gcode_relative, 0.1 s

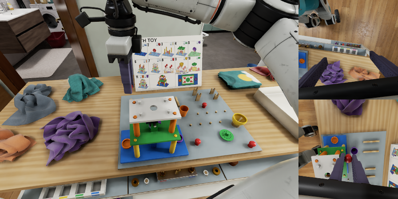R 489 -115 253, 1 0 -100, 88 -48 1, 22. L 330 329 355, 0 0 -100, 0 100 0, 128. Base. Head -24 43. Camera 146 -34 519, 67 -30 -68, -41 -91 0

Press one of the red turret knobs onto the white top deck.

T1 G91 G1 X-16.4 Y-4.3 Z6.8 A-0.1 B-0.4 C2.8 S0.0
